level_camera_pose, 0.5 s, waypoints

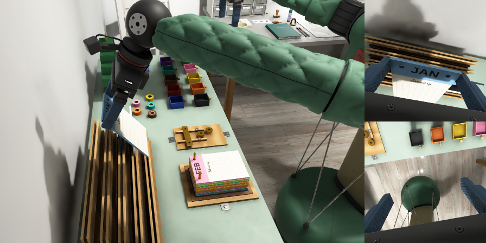R 159 370 1025, 0 100 0, -24 0 97, 110. L -158 393 542, -48 88 -8, -16 0 99, 104. Camera 684, 1 62 78, 100 -1 0
R540593506500600500476500597110 L460598386452588492484500599104

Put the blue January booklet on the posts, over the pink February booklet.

L494625392508600502484500599100
